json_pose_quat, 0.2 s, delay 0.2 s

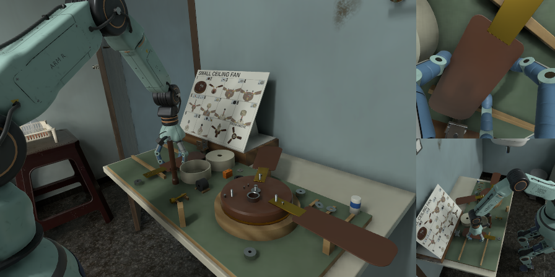R 514 156 790, -1 0 -100, 18 98 0, 82, tips 0 -59 146, 36 23 147, -37 24 146. Base. Camera -80 -509 1198, 72 60 -35, 62 -78 -8
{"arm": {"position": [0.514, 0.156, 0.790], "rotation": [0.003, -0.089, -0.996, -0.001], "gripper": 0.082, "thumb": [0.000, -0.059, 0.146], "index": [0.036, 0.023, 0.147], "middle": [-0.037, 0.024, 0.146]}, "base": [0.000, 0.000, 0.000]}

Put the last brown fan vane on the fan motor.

{"arm": {"position": [0.510, 0.157, 0.843], "rotation": [0.003, -0.123, -0.992, 0.003], "gripper": 0.067, "thumb": [0.000, -0.052, 0.147], "index": [0.033, 0.019, 0.146], "middle": [-0.035, 0.020, 0.146]}}
